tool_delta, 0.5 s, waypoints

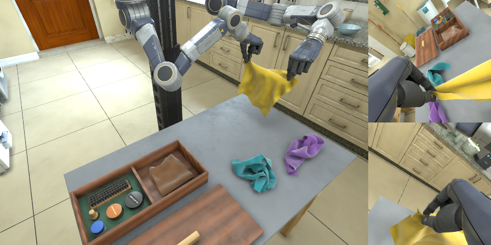R 273 381 875, 12 99 7, 87 -14 47, 0, tips 14 37 126, 17 51 125, 6 45 63, -10 43 56, -22 42 51. L 387 381 697, -11 99 -9, 73 14 66, 0, tips 10 -40 126, 17 -48 125, 7 -45 63, -10 -43 56, -22 -42 51. Base. Camera 654, -2 65 76, 100 3 0

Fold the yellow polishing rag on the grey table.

R510453514500497523500t503524491i503482492m500499501r500500500l501499501 L530503502501499492501t507476492i504519491m500500500r500500500l500500500 B500500500
